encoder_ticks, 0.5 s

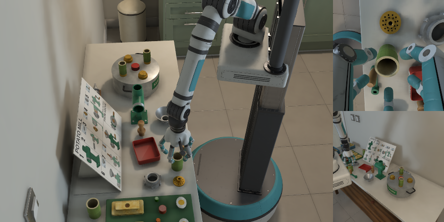R joints -64 48 104 0 29 98, 287 466 101, 0 0 -100, 83 -56 0, 71, tips 0 -44 147, 41 -13 147, 26 36 147, -25 35 147, -42 -14 147. Torso joints 835. Base. Camera 154 1493 1380, 12 -70 -71, -98 -18 1
1320,2593,3227,2049,2374,3162,71,0,-44,147,41,-13,147,26,36,147,-25,35,147,-42,-14,147,835,0,0,2048

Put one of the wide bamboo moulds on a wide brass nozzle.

1320,2609,3224,2051,2358,3162,66,0,-41,147,38,-12,146,24,32,146,-23,32,146,-38,-12,146,835,0,0,2048
